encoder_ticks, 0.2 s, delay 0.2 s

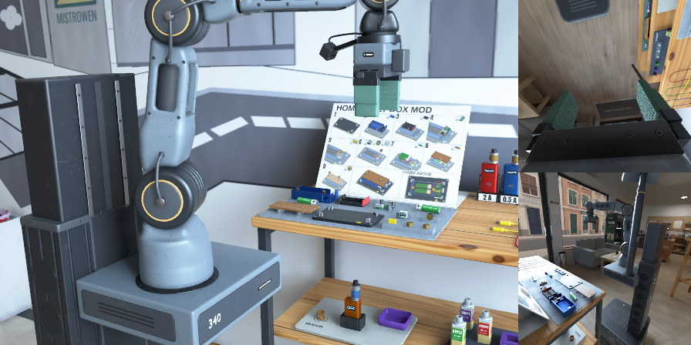R joints -23 0 92 0 89 23, 403 145 1187, 0 0 -100, 0 100 0, 94. Torso joints 468. Base. Camera 715 -746 1281, -51 83 -21, 85 52 -3
1787,2045,3089,2048,3058,2309,94,468,0,0,2048

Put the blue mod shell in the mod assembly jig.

1787,2044,3090,2048,3058,2309,94,468,36,5,2225
